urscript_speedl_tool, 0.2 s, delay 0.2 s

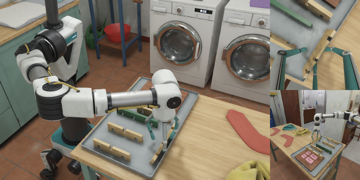R 79 822 697, 0 100 0, 87 0 -49, 68, tips 0 -40 200, 35 21 199, -35 21 199. Base. Camera 857, -2 62 78, 100 4 0

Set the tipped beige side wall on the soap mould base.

speedl(in_tool([-0.004, -0.001, -0.002, 0.00, 0.00, 0.00]), a=5)
rq_move(156)
set_thumb([0.000, 0.000, 0.000])
set_index([0.000, 0.000, 0.000])
set_middle([0.000, 0.000, 0.000])
set_base([0.000, 0.000, 0.00])
